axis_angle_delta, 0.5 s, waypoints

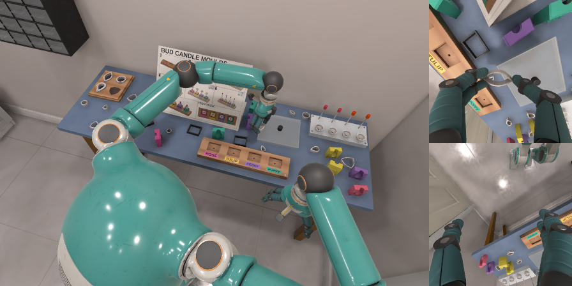R 333 -280 211, 0 0 -100, 0 100 0, 126, tips 0 -75 146, 12 74 147, -12 74 147. L 602 30 103, 0 -1 -100, 100 4 0, 41, tips 0 29 146, 12 -28 146, -12 -30 146. Base. Camera 5 -298 929, 39 39 -83, 74 -68 3

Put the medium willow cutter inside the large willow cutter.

right position: 0.0 0.1 0.0; rotation: -0.99 0.02 0.13 0.1
left position: -8.6 15.5 1.8; rotation: 0.04 0.01 1.00 6.0; gripper: 2.6; thumb: 0.0 -0.3 -0.1; index: 0.0 0.3 -0.1; middle: 0.0 0.3 -0.1
base: 0.0 0.0 0.0
